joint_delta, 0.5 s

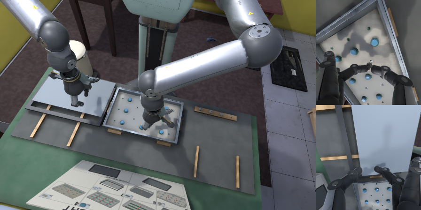R joints 109 38 -121 113 -66 6 -18, 484 -197 946, 0 0 -100, -100 0 0, 28, tips 0 -24 145, 23 101 131, 0 22 147, -23 101 131. L joints 98 18 -119 97 -69 10 -43, 482 109 889, -12 9 -99, 86 -49 -15, 5, tips 0 15 129, 23 -86 142, 0 -8 130, -23 -79 145. Torso joints 770. Base. Camera 792 114 1608, -48 -1 -88, -21 97 11

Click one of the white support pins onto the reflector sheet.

R500499500499500501499500t500500500i500503498m500500500r500503497 L477496489496519461505495t500493496i500498499m500508495r500500500 B500500500
